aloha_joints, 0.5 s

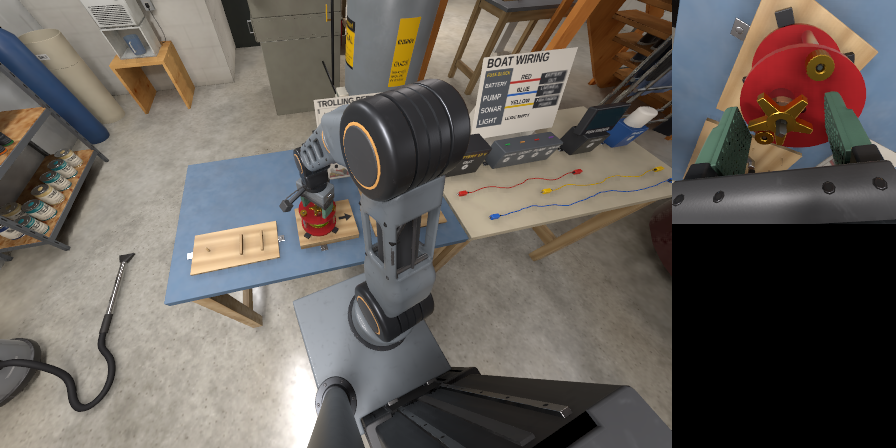R joints -6 11 126 0 43 63, 410 39 975, 0 0 -100, 84 54 0, 66. Torso joints 522. Base. Head -22 58. Camera 4 141 1536, 49 -20 -85, -37 -93 0
[-0.110, 0.198, 2.198, 0.004, 0.745, 1.106, 0.70, 0.522, 0.000, 0.000, 0.000, -0.383, 1.013]

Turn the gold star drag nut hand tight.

[-0.115, 0.195, 2.203, 0.004, 0.744, 0.003, 0.70, 0.522, 0.000, 0.000, 0.000, -0.383, 1.013]
